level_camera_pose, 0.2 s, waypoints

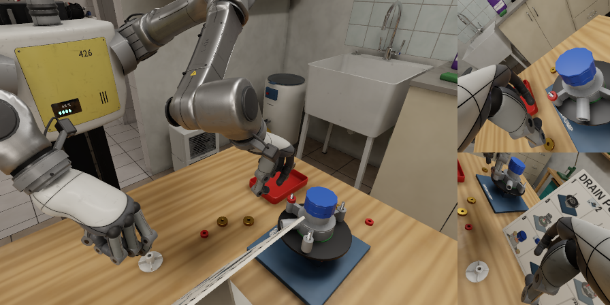R -163 345 269, 0 100 0, 97 0 -26, 22, tips 15 24 122, 17 77 123, 7 47 80, -11 44 71. L 91 356 431, 0 100 0, -75 0 -66, 13, tips 16 -30 122, 18 -72 124, 7 -47 80, -11 -43 71. Base. Camera 477, 0 53 85, 100 0 0
R459586317500600500597500474022t500500500i500500500m500500500r500500500 L523589358500600500425500434013t500500500i500500500m500500500r500500500 B500500500

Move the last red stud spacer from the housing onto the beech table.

Rt501500500r500500499 L531586354500600500425500434015t500501500i500500499
